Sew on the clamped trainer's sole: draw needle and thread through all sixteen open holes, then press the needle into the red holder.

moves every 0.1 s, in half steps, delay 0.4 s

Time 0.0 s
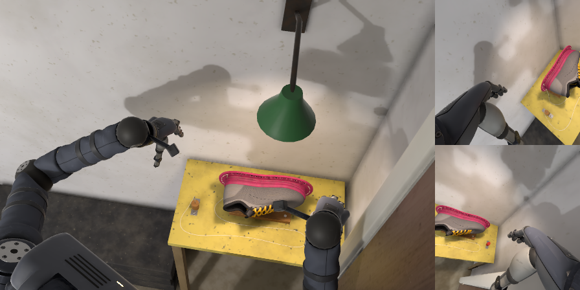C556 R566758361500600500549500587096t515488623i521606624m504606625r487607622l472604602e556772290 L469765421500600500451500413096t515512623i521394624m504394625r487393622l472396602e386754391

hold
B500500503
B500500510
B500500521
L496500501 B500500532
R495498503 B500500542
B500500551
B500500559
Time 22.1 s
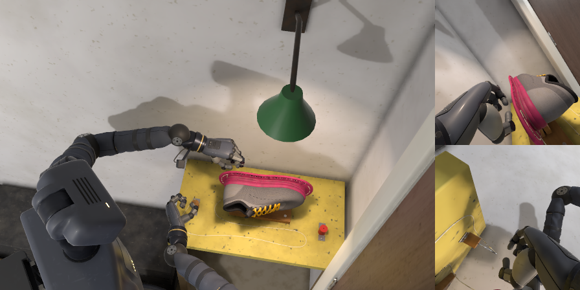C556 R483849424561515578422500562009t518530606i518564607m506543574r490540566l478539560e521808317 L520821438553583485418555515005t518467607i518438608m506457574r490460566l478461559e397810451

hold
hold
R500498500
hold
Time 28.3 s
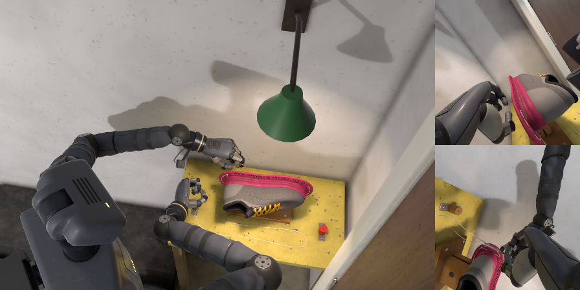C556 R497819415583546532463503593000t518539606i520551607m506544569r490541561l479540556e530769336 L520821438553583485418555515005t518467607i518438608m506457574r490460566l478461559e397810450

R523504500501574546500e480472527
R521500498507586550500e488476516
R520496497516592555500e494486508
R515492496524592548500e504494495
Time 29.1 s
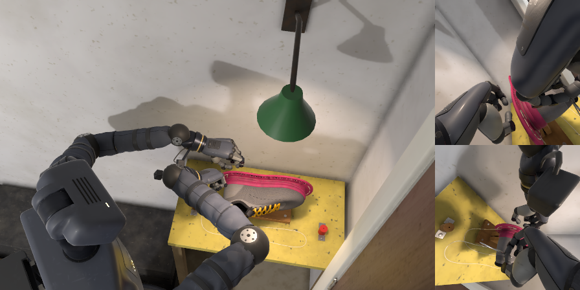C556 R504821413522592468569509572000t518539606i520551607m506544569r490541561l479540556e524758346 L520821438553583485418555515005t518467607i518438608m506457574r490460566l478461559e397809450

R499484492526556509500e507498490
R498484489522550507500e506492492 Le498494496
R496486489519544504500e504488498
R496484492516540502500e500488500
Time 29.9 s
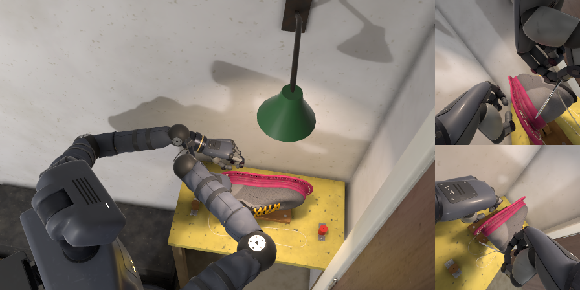C556 R503816411490599500599510504000t518539606i520551607m506544569r490541561l479540556e527756343 L520821438553583484418555515005t518467607i518438608m506457574r490460566l478461559e397810450

R498494496506514499500e499496502
R500496497503508500500
hold
hold
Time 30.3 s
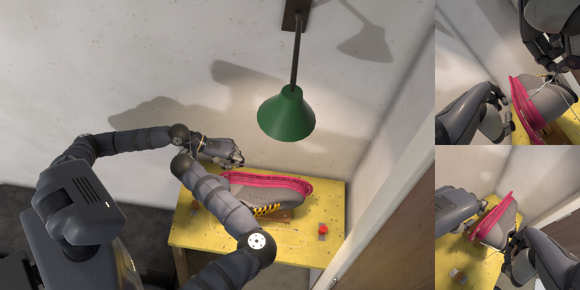C556 R502813410491599510599510486000t518539606i520551607m506544569r490541561l479540556e527753343 L520821438553583485418555515005t518467607i518438608m506457574r490460566l478461559e397810450

hold
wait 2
R512510501503500500500
R526520502
R542528504506500499500e514530481
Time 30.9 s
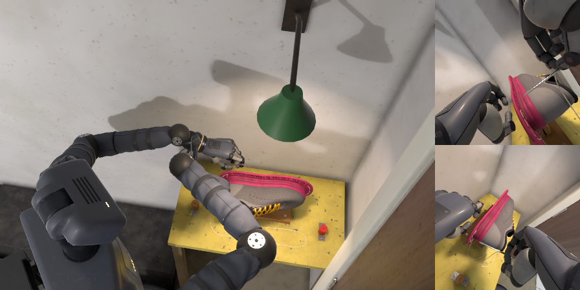C556 R502813410492599511598510483000t518539606i520551607m506544569r490541561l479540556e527754343 L520821438553583484418555515005t518467607i518438608m506457574r490460566l478461559e397810450

R548534506508502499500e518540473
R541530506e513518482
R530520503504500498500e507498490 Le499500502
R514510501
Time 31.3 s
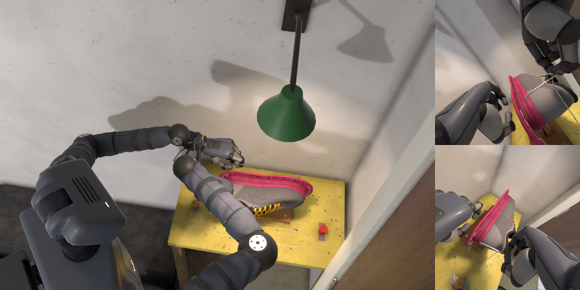C556 R507816410492599514598510483000t518539606i520551607m506544569r490541561l479540556e528757341 L520821438553583484418555515005t518467607i518438608m506457574r490460566l478461559e397810450

R504502501
hold
hold
hold
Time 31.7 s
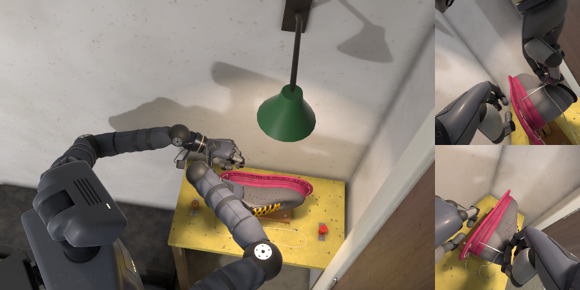C556 R514821411493598517598510483000t518539606i520551607m506544569r490541561l479540556e530759338 L520821438553583485418555515005t518467607i518438608m506457574r490460566l478461559e397810450

hold
hold
hold
hold
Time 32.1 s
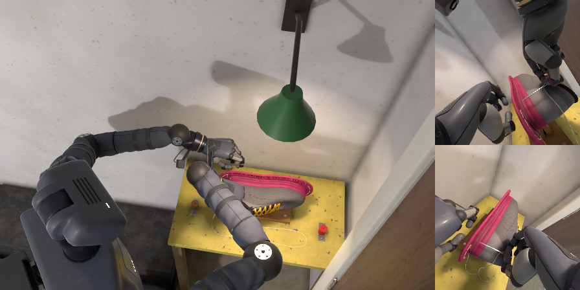C556 R514821411493598517598510483000t518539606i520551607m506544569r490541561l479540556e530759338 L520821438553583484418555515005t518467607i518438608m506457574r490460566l478461559e397810450

hold
hold
hold
hold
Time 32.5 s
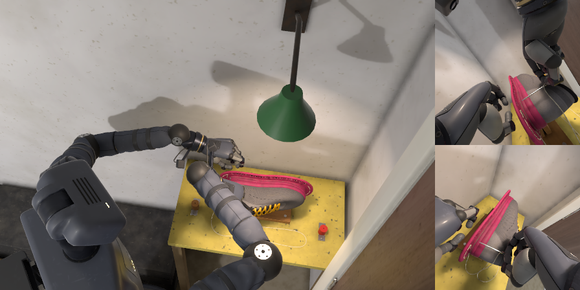C556 R514821411493598517598510483000t518539606i520551607m506544569r490541561l479540556e530759338 L520821438553583484418555515005t518467607i518438608m506457574r490460566l478461559e397810450

hold
hold
hold
hold
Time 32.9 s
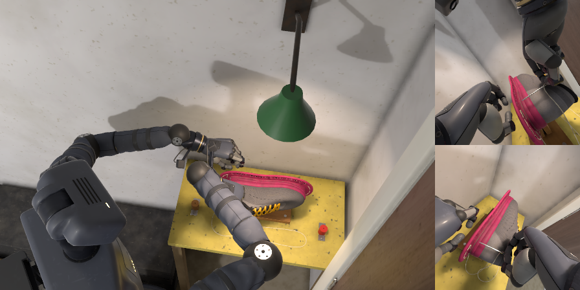C556 R514821411493598517598510483000t518539606i520551607m506544569r490541561l479540556e530759338 L520821438553583484418555515005t518467607i518438608m506457574r490460566l478461559e397810450

R499500502499506502500
R498500506499510502500e490514513
R498500509497512500500e490524510
R500500507497510500500e490524510
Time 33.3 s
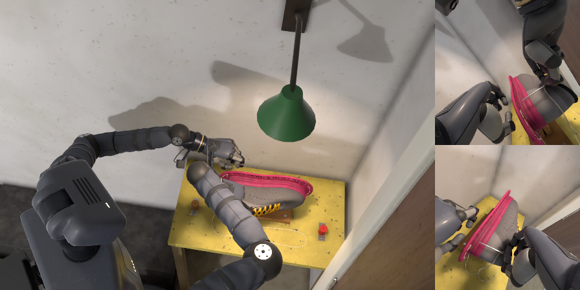C556 R514821411493598517598510483000t518539606i520551607m506544569r490541561l479540556e530759338 L520821438553583484418555515005t518467607i518438608m506457574r490460566l478461559e397810450

R500500507497506500500
R502500511
R502500514
R504500515
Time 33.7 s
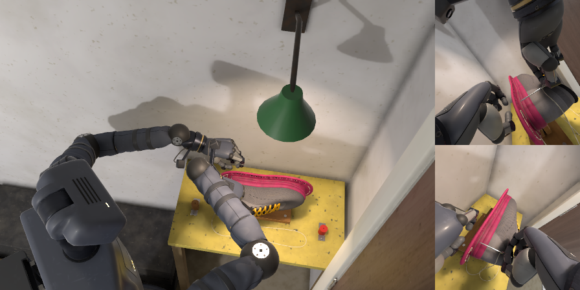C556 R514821413493599516596511475000t518539606i520551607m506544569r490541561l479540556e528763340 L520821438553583485418555515005t518467607i518438608m506457574r490460566l478461559e397810450

R503500520
R505500526
R505500534
R505498536
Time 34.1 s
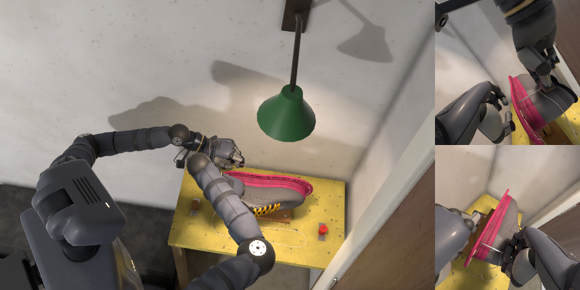C556 R515822416493599515596510474000t518539606i520551607m506544569r490541561l479540556e527764342 L520821438553583484418555515005t518467607i518438608m506457574r490460566l478461559e397810450

R504498531
R504500521
R503500510
hold
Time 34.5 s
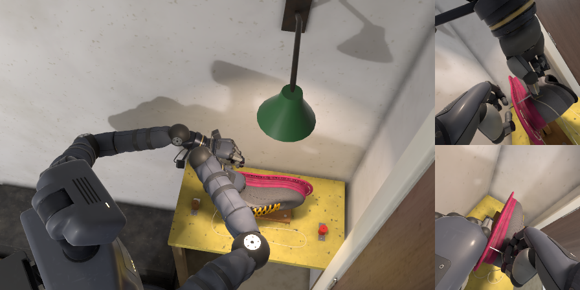C556 R516821423493599515596510474000t518539606i520551607m506544569r490541561l479540556e523764347 L520821438553583485418555515005t518467607i518438608m506457574r490460566l478461559e397810450

hold
hold
hold
hold
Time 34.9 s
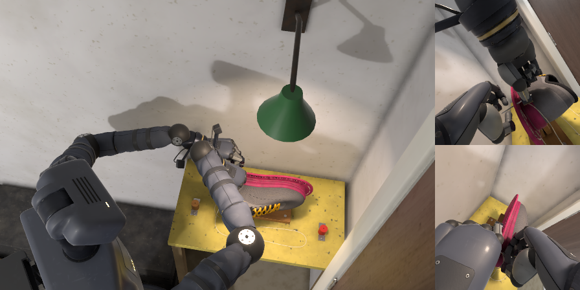C556 R516821425493599515596510475000t518539606i520551607m506544569r490541561l479540556e521764349 L520821438553583484418555515005t518467607i518438608m506457574r490460566l478461559e397810450

hold
hold
L496500499t500496500i500504500
L494498501t500495500i500505500
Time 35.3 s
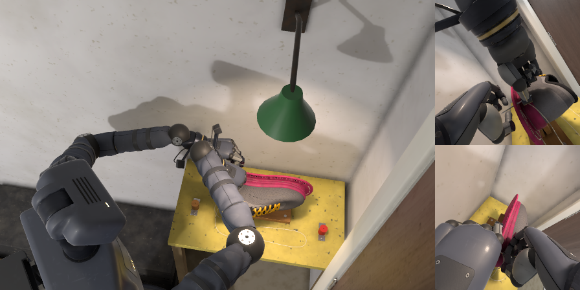C556 R516821425493599515596510475000t518539606i520551607m506544569r490541561l479540556e521764349 L520821438553583484418555515005t518467607i518438608m506457574r490460566l478461559e397810450

Li500505500
Li501505500
L500500500i501505500
Lt500499500i501505500
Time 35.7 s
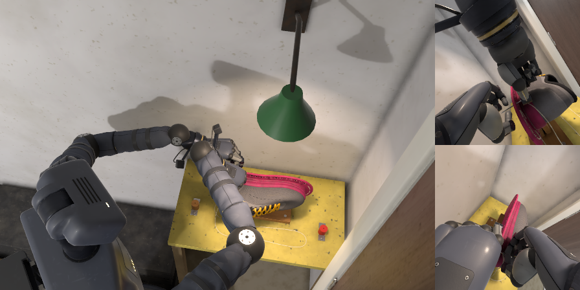C556 R516821425493599515596510474000t518539606i520551607m506544569r490541561l479540556e521764349 L519821438553583484418555515000t518464607i518441608m506457574r490460566l478461559e397810450

Lt500498500
L498500499t500496499
Lt500500499i500501499
Lt500498498i500503498m500500499r500500499
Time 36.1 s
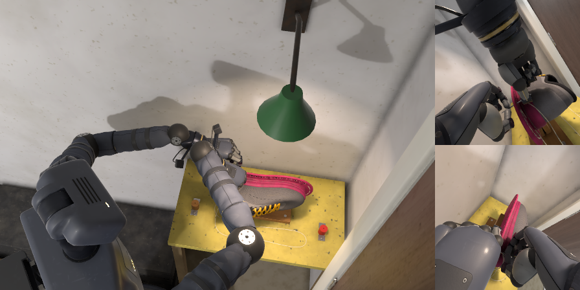C556 R516821425493599515596510474000t518539606i520551607m506544569r490541561l479540556e521764349 L519821438553583484418555515000t518462607i519447608m506457574r490460566l478461559e397809450

Lt501497498i501505497m500500497r500500497l501499498
hold
Lm500500497r500500497l501500497
Li500504498m500500497r500500497l500500498
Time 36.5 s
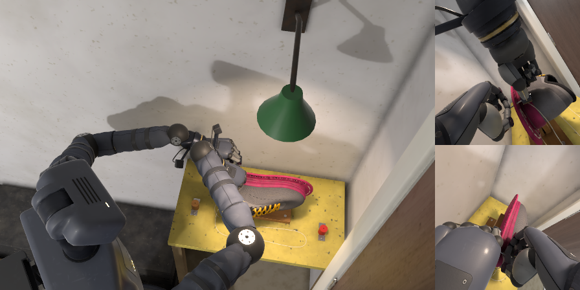C556 R516821425493599515596510474000t517539606i520551607m506544569r490541561l479540556e521764349 L519821438553583484418555515000t517461606i519448608m506457574r490459566l478461559e396809450

Lt500497498m500500497r500500497l500500498
Rm500500501 Lm500500497r500499498l500499498
Rt500501499i500499499m500500502r499500501l500499501 Lm500500499
Rt500497500i499505500m500500502r500500502l500500502
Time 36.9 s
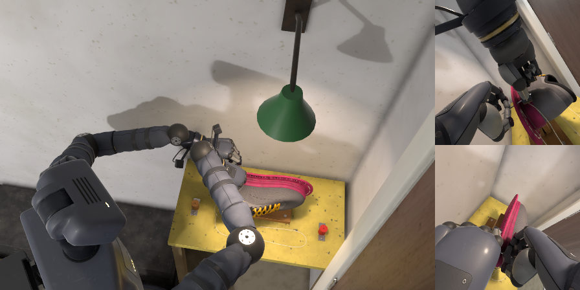C556 R516821425493599515596510475000t517539606i520551607m506544569r490541561l479540556e521764349 L519821438553583484418555514000t518461606i520449608m506457570r490460562l479461556e396809450

Rt500494502i498510501m500499503r500500502l500500502 Lm500500501r500500501l500500501
Rt500494501i498510501m500499503r500500502 Lt501496498
Rm500500502r500500502l500500502 Li501504497
Ri500502500m500501502r500500502
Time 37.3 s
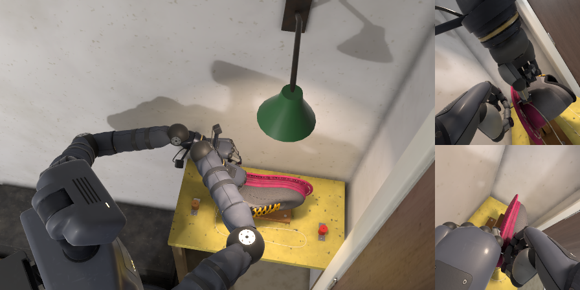C556 R516821425493599515596510475000t517538606i519552607m506543570r490541562l478540557e521764349 L519821438553583484418555515000t517461606i519449608m506456568r490459560l479460554e396809450

Rr500500502 Lt501495498i501505497r500500499l500500499
Rl501499501 Lt500496498i500504498
L502500501
L500500503
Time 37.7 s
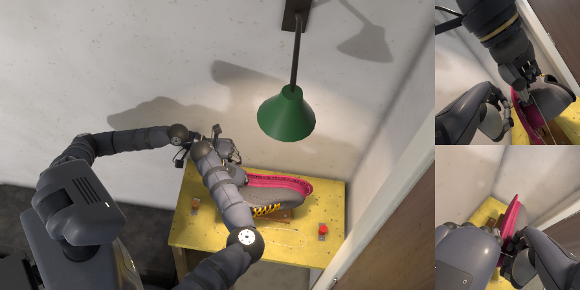C556 R516821425493599515596510474005t517532607i518561608m506543573r490541565l478540559e521764349 L519821438553583484418555515000t518461606i519449608m506457568r490459561l478460555e396809450

L502500514
L506500529t501495498i501505497l501500501
L507500540
L508500546t501494497i502506496m500500499l501500500
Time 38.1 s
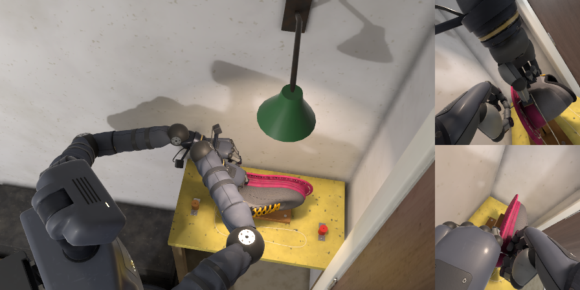C556 R516821425493599515596510475005t517532607i518561608m506543574r490541566l479539560e521764349 L519821439553583484418555515000t517461606i519449608m506457568r490459560l478460554e397809451

R507490500497492500500 L512498544
R514482498496484502500 L515496536
R517492498496486502500 L520494520i498506496m500499499r499499499l500500499
R517508498497492500500 L522492507500498500500t499497498i497504498
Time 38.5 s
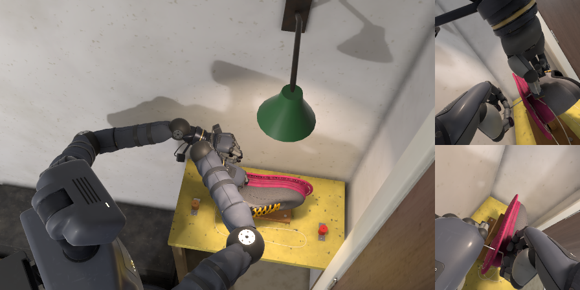C556 R516821425493599515596510474005t517532607i518561608m506543574r490541566l479539560e521764349 L521821447553583484418555515000t518460606i520449608m506457568r490459560l479460555e398807452

R511510498 L516494502m500500501r499500500l500500501
R504506501
R500502500 L501500498t502495498i501504497r500500501
hold
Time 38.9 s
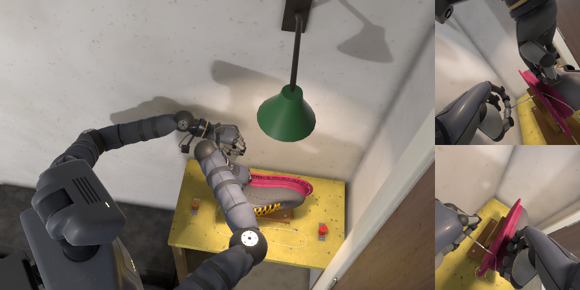C556 R519820425491599512598510483005t517532607i518561608m506543574r490541566l479539560e523762347 L525820452553583485418555514000t517461606i519449608m506456567r490458560l479460554e403807453

hold
hold
hold
hold
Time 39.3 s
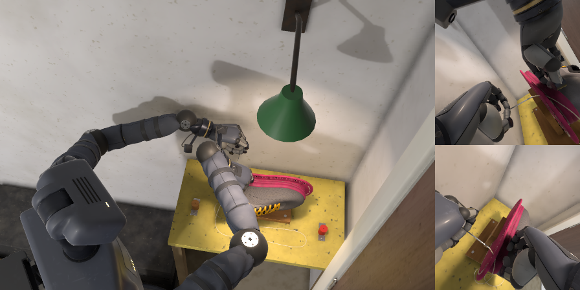C556 R520821425492599511598510483005t517532607i518561608m506543574r490541566l479539560e523763347 L526820452553583485418555514000t517461606i519449608m507456568r490459561l479460555e404807453

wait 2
L500500497502494501500
L499500494502488501500
L498498493502486501500
L498498493501486498500
L497498490501492498500
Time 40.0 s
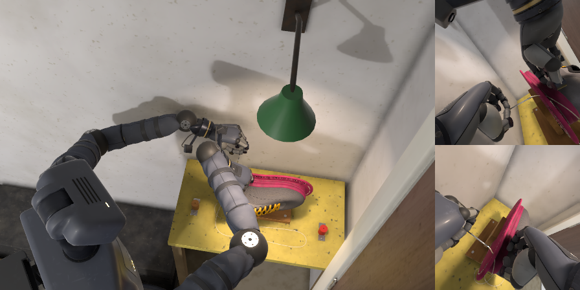C556 R520821425491599511598510483005t517532607i518561608m506543574r490541566l479539560e523763347 L526820452553584486417555513000t517461606i519449608m507456568r490459561l479460555e403807453

L498500486
L498500486
L498500486
L499500492
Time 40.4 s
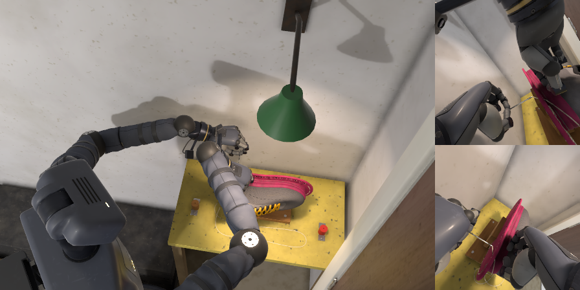C556 R520821425491599511598510483005t517532607i518561608m506543574r490541566l479539560e523763347 L525820450554584491416555506000t517461606i519449608m507456568r490459561l479460555e402809452

hold
hold
L498500486
L498498473
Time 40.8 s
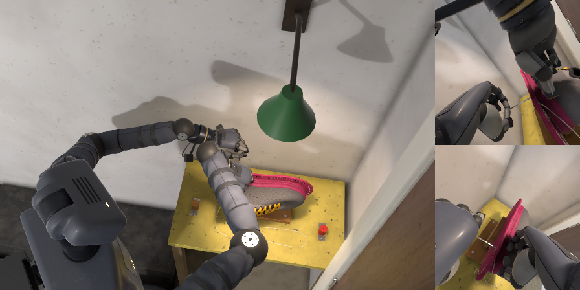C556 R520821425491599511598510483005t517532607i518561608m506543574r490541566l479539560e523763347 L525820448554584492416555506000t517461606i519449608m507456568r490459561l479460555e401810451

L496498465
L493498462
L494500468
L497500478
